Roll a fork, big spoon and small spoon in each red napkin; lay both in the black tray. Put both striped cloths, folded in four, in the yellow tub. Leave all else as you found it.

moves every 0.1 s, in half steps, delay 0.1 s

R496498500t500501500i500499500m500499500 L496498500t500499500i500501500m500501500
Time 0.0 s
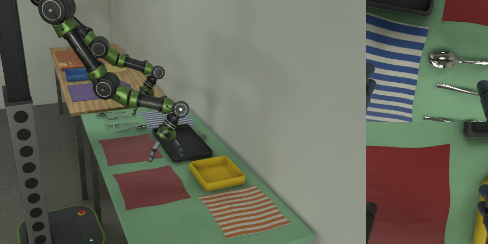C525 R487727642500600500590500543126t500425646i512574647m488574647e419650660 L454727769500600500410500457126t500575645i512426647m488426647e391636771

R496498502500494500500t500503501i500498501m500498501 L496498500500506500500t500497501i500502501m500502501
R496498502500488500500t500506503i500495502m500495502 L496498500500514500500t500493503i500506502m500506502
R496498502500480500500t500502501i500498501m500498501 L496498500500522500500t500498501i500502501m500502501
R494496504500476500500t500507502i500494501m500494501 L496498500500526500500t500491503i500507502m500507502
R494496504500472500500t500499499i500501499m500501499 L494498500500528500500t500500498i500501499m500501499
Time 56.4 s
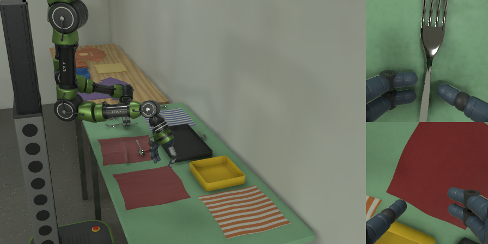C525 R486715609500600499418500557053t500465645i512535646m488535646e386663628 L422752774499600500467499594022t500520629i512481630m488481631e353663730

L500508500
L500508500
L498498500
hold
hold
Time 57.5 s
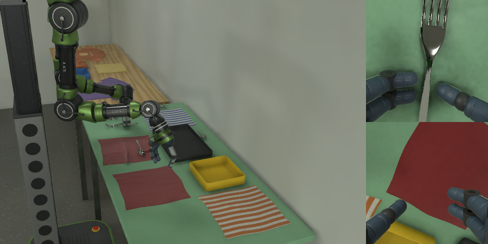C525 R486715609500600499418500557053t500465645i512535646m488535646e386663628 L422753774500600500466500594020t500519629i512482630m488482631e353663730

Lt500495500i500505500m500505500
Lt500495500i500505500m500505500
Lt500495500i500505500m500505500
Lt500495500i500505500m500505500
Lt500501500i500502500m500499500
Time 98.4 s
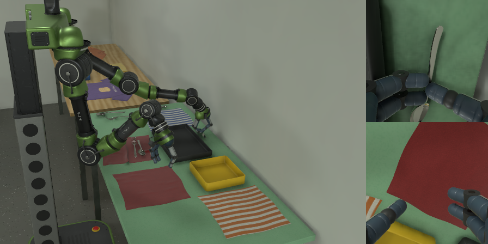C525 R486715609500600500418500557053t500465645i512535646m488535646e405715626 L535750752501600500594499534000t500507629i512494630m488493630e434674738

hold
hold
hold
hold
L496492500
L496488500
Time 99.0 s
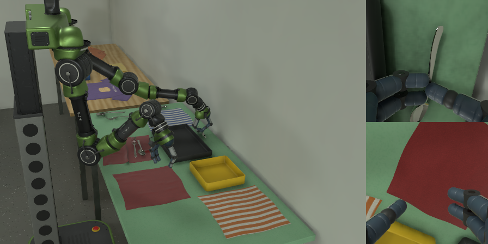C525 R486715609500600500418500557053t500465645i512535646m488535646e405715626 L535749752501600500594499534000t500507629i512494630m488493630e433675738

L496486500
L496484500500498502500
L496482498
L496480498
L494478499
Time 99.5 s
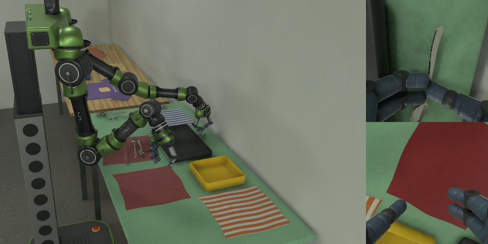C525 R486715609500600500418500557053t500465645i512535646m488535646e405715626 L535747752500600500594500535000t500507629i512494630m488493630e433675738

L492478499
L492476499
L492478499
L492478499
L490478497
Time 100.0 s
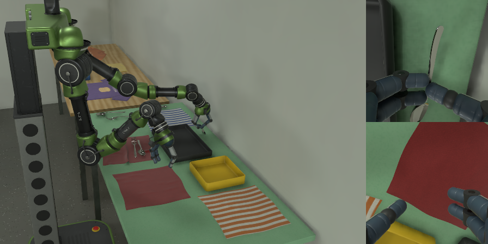C525 R486715609500600500418500557053t500465645i512535646m488535646e405715626 L534743752500600500594500535000t500507629i512494630m488493630e431677738

L490482497
L490484495
L490486497
L490486497
hold
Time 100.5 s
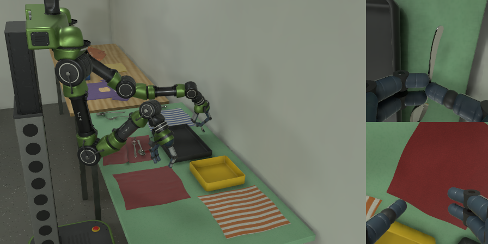C525 R486715609500600500418500557053t500465645i512535646m488535646e405715626 L533740751500600500594500535000t500507629i512494630m488493630e430680737

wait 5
L498498500
hold
hold
hold
L483494491
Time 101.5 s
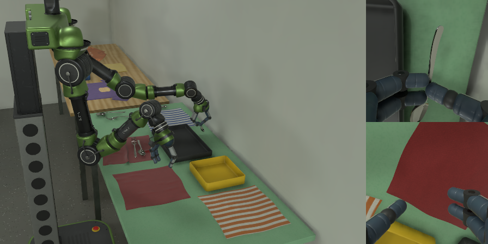C525 R486715609500600500418500557053t500465645i512535646m488535646e405715626 L532739751500600500594500535000t500507629i512494630m488493630e429680737

L466492483
L451490472
L445486469
L441488465
L437490463500498500500
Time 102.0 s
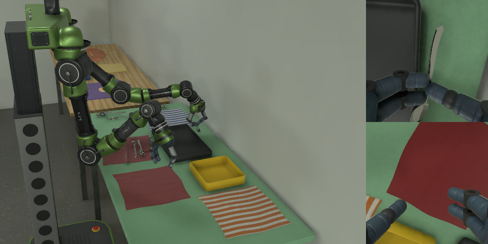C525 R486715609500600500418500557053t500465645i512535646m488535646e405715626 L525737746500600500594500535000t500507629i512494630m488493630e423687735

L432494460
L428496456
L421498451500498500500
L417498447
L410498442498496502500
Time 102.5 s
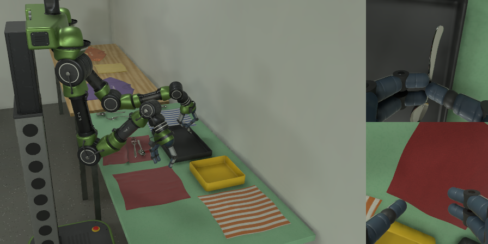C525 R486715609500600500418500557053t500465645i512535646m488535646e406715626 L512737738501600500593499536000t500507629i512494630m488493630e411697732

L406500440498496502500
L404500436500494502500
L402502434
L400500433500494500500
L398502433
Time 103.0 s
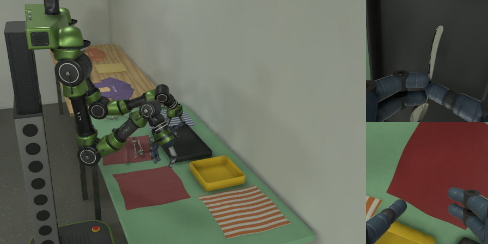C525 R486715609500600500418500557053t500465645i512535646m488535646e406715626 L493737726500600500592500539000t500507629i512494630m488493630e396706727

L400502435
L402502438498496502500
L406502440
L411504444500496502500
L415506449
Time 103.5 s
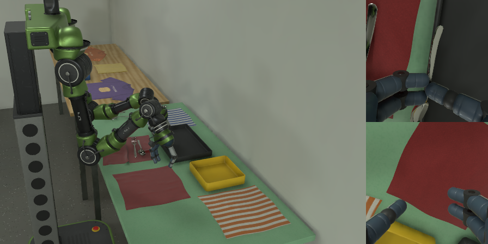C525 R486715609500600500418500557053t500465645i512535646m488535646e406715626 L474737713500600500591500541000t500507629i512494630m488493630e381712725

L422510453
L426514458
L432518462
L437522465
L441524467498498500500
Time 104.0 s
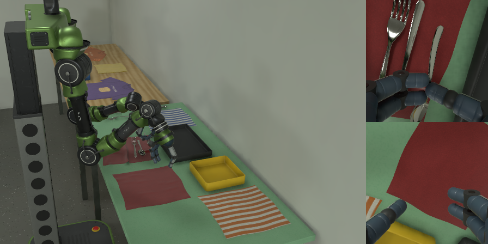C525 R486715609500600500418500557053t500465645i512535646m488535646e406715626 L460740704500600500591500542000t500507629i512494630m488493630e369714726

L445526469
L451524472
L464516481t500496498i500505497
hold
hold
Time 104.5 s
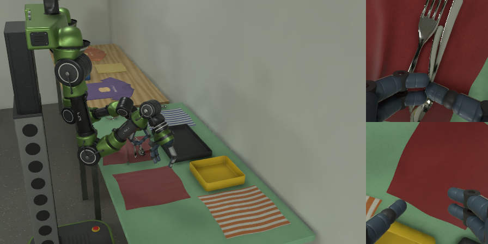C525 R486715609500600500418500557053t500465645i512535646m488535646e406715626 L450745699500600500590500543000t500507629i512494630m488493630e361715729

hold
L498500500
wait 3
L498502500
L496506500
L496510500
L496510500
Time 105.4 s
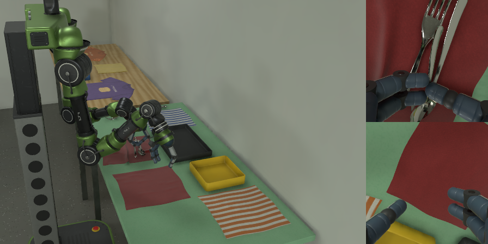C525 R486715609500600500418500557053t500465645i512535646m488535646e406715626 L450745699500600500590500543000t500507629i512494630m488493630e361715729

L496510498502500500500
L496510498
L496510498
L496510500
hold
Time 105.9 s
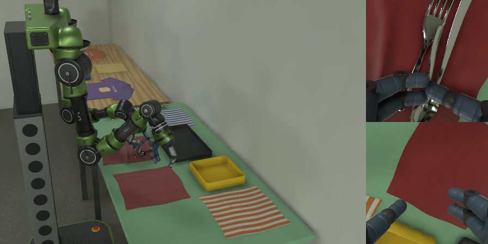C525 R486715609500600500418500557053t500465645i512535646m488535646e406715626 L449748698500600500590500543000t500507629i512494630m488493630e360715729

hold
hold
hold
hold
Lt500498499i500502499m500501500
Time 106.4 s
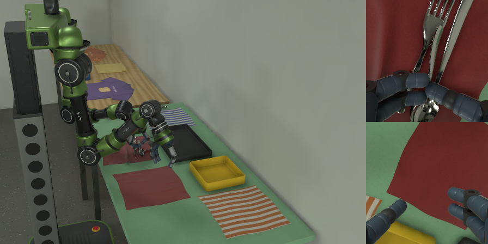C525 R486715609500600500418500557053t500465645i512535646m488535646e406715626 L449748698500600500590500543000t500507629i512494630m488493630e360715729

Lt500500499i500501500m500501500
Lt500502500i500498500m500498500
Lt500503500i500497500m500497500
Lt500504501i500495500m500495500
Lt500509500i500491500m500491500
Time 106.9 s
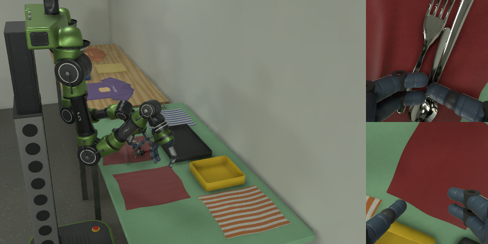C525 R486715609500600500418500557053t500465645i512535646m488535646e406715626 L449748698500600500590500543001t500509629i512492630m488491630e360715729

Lt500510500i500491500m500491500
hold
hold
hold
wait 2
L498494498500502500500t500502500i500498500m500498500
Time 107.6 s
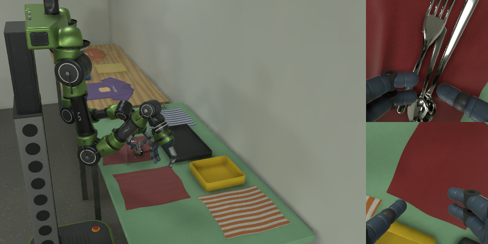C525 R486715609500600500418500557053t500465645i512535646m488535646e406715626 L449748698500600500590500543021t500520629i512482630m488482630e360715729

L498490498500506500500t500504500i500495500m500496500
L496484496500510500500
L496480496500512500500t500504500i500496500m500496500
L493480495498512500500i500497500m500497500
L496482496498510500500
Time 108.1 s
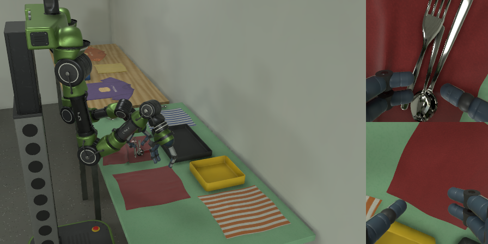C525 R486715609500600500418500557053t500465645i512535646m488535646e406715626 L449746698500600501592500539030t500524629i512477630m488477630e360715729

L496486498
hold
L498496500
hold
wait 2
R492504521500492500500 L499494506
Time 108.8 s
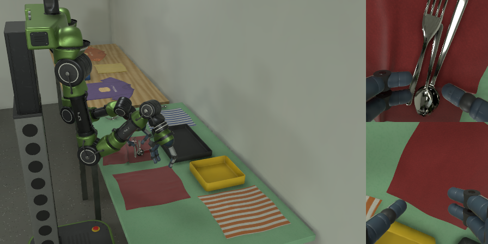C525 R486715609500600500418500557053t500465645i512535646m488535646e406715626 L449744697500600500594500535033t500526629i512475630m488476630e360715729

R486508543500484500500t500505499i500496500m500496500 L499490514500502500500
R478514566500476500500t500503500i500497500m500497500 L500486522
R475518579500472500500t500506499i500495499m500495499 L498484528
R470524589500468500500t500516496i500487497m500487497 L499482534500502498500
R469526599502464500500t500504500i500496500m500496500 L499482538
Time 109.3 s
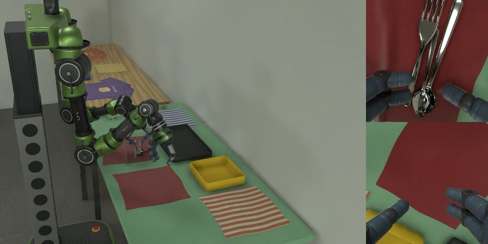C525 R484717617500600499412500548046t500469645i512531646m488531646e401715627 L449743700500600500594500534033t500526629i512475630m488476630e359715730

R466530609502460500500t500500501i500497501m500497501 L502482546502502498500
R462536618502458500500t500501501i500499501m500499501 L500484550502502500500
R461540624502458500500t500500501i500499501m500499501 L501488558502504500500
R457542626502456500500t500504500i500497500m500497500 L499494562
R457544626502456500500t500511497i500491498m500491498 L500496566500504500500
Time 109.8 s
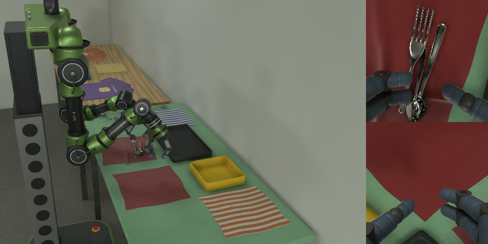C525 R478723638500600499403500524031t500476645i512525646m488525646e391715627 L450739709500600500594500533033t500526629i512475630m488476630e357715731

R457544624502458500500t500501500i500499500m500499500 L500498568500504500500
R460544618502462500500t500503499i500496499m500496499 L500498568500504500500
R462542610502464500500t500495502i500502501m500502501 L500498566500504500500
R465540600502468500500 L499498562500504498500
R468536589502472500500t500498501 L497498558500504498500
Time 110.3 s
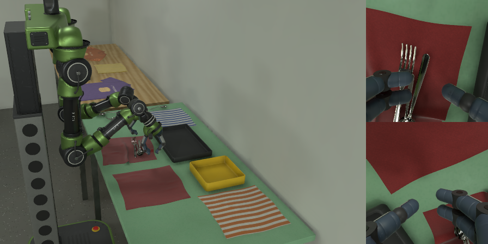C525 R471732662500600499400500496022t500481644i512520646m488520646e386715623 L450739722500600500595500530033t500526629i512475630m488476630e355715731

R471532579502476500500t500499501 L497500553502504500500
R476528566502478500500 L496500547502504500500
R484518546 L497500532
R490510525
L499498506
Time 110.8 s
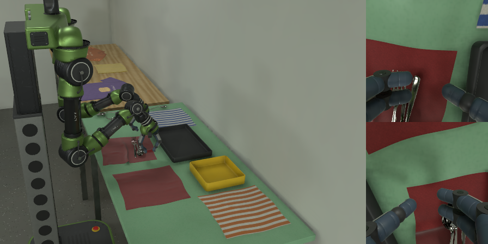C525 R466739677501600499402500479026t500478646i512521646m488521646e387715622 L450739732500600500596500528033t500526629i512475630m488476630e353715731

hold
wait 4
R500500498 L500500498
hold
hold
hold
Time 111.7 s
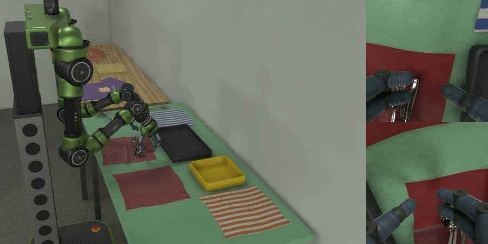C525 R465739679500600500402500478026t500478646i512521646m488521646e388715622 L450739733500600500596500528033t500526629i512475630m488476630e353715731

Lt500500501i500500501
Lt500506506i500494506m500494506
Lt500522515i500479515m500479515
Lt500538516i500463516m500462516
Lt500538509i500460508m500459508
Lt500524502i500473501m500473501
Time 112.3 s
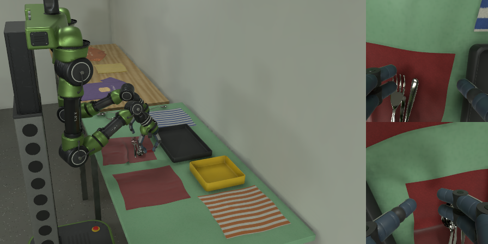C525 R465739678500600500402500478026t500478646i512521646m488521646e387715622 L450739733500600500596500528093t500555646i512446648m488446647e353715731

Lt500513499m500487499
Lt500506499
Li500499500
Lt500497499i500505500m500505500
R502502500 L502502502t500489500i500512500m500512500
R504504500 L506504501t500488500i500512500m500511500
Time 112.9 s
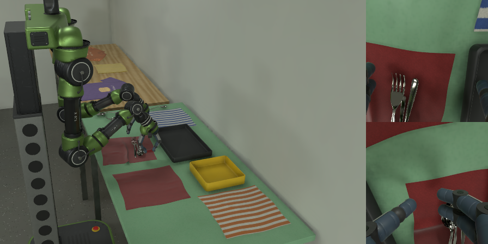C525 R465739678500600500402500478026t500478646i512521646m488521646e387715622 L450739733500600500596500528126t500574646i512428647m488427647e353715731

R508508501500498502500 L510508503t500489500i500511500m500510500
R510510501 L512510505t500489500i500511500m500511500
R510510501 L510510505t500489500i500511500m500511500
R508508501 L508508505t500489500i500511500m500511500
Lt500489500i500511500m500511500
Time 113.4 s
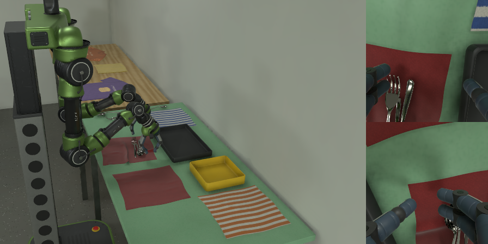C525 R467741679499600500403500478026t500478646i512521646m488521646e388715622 L452741734500600500596500528091t500555646i512447647m488446647e354715731

L502502502t500489500i500511500m500511500
Lt500489500i500512500m500511500
Lt500489500i500512500m500511500
Lt500488500i500512500m500512500
Lt500488500i500512500m500512500
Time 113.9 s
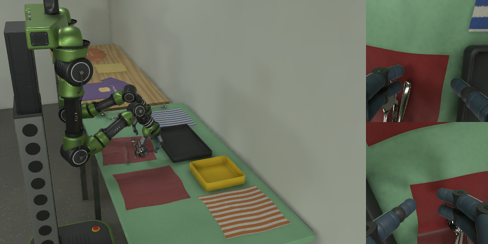C525 R468742679499600500403500478026t500478646i512521646m488521646e389715623 L453742734500600500596500528058t500538646i512464647m488462647e355715731

Lt500488500i500511500m500513500
Lt500496499i500503499m500503499
L498498498t500498499i500502499m500502499
Lt500497499i500502499m500502499
Lt500493498i500505499m500506499
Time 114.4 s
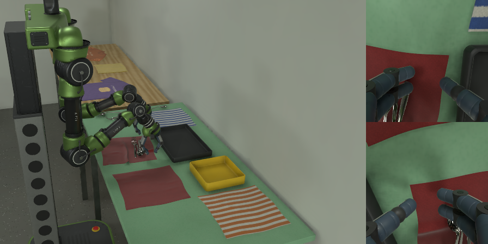C525 R468742679500600500403500478026t500478646i512521646m488521646e389715623 L453742734500600500596500528033t500525645i512476646m488475646e355715731

Lt500491498i500507499m500508499
Lt500501501i500499501m500500501
Lt500503502i500499501m500499501
Li500498501
hold
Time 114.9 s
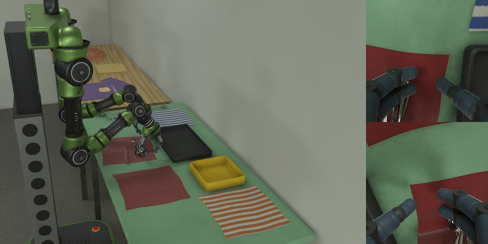C525 R468742679500600500403500478026t500478646i512521646m488521646e389715623 L453742734500600500596500528025t500521645i512479646m488479647e355715731

hold
R498500500 L498500500
R498504500 L498504500
R498510500 L498508500498500500500
R498512498 L498512500
R498514498 L498514500
R498514498 L498514498
